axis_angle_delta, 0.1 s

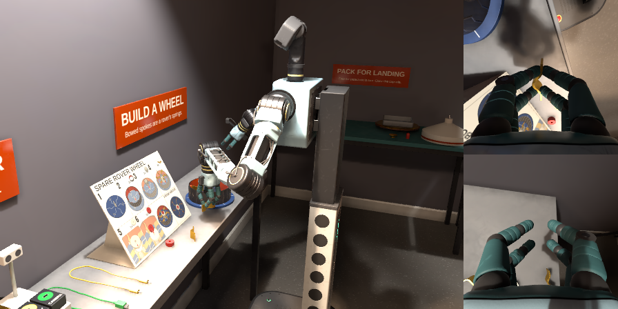R 455 -338 166, 65 -17 -74, 0 -97 23, 20, tips 19 -18 131, 19 18 131, -19 18 131, -19 -18 131. L 324 205 83, 0 0 -100, -91 42 0, 0, tips 19 7 130, 19 -6 130, -19 -11 130, -19 6 129. Base. Camera -266 1591 762, 32 -90 -30, -94 -34 2

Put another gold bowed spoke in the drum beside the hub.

right position: 0.0 0.0 0.0; thumb: 0.0 0.0 0.0; index: 0.0 0.1 0.0; middle: 0.0 0.0 0.0; ring: 0.0 0.0 0.0
left position: 0.1 -0.1 2.5; rotation: 0.01 0.02 -1.00 0.7; thumb: 0.0 -2.4 -1.5; index: 0.0 3.5 -2.8; middle: 0.0 3.6 -2.7; ring: 0.0 -3.1 -2.4
base: 0.0 0.0 0.0
